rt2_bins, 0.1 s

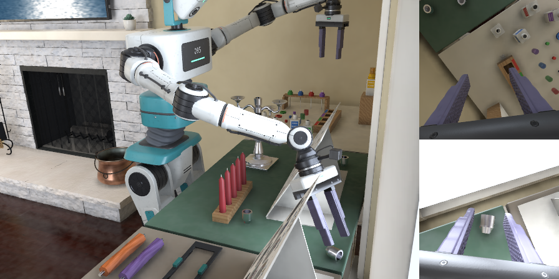R 722 -385 845, 44 -23 -87, -45 -89 0, 51. L 520 480 1159, 0 0 -100, -92 39 0, 70. Base. Camera 857 -1291 1426, -44 83 -34, 89 45 -5

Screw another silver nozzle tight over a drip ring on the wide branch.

0 128 128 128 128 128 128 153 128 128 128 128 128 128 116 128 128 128
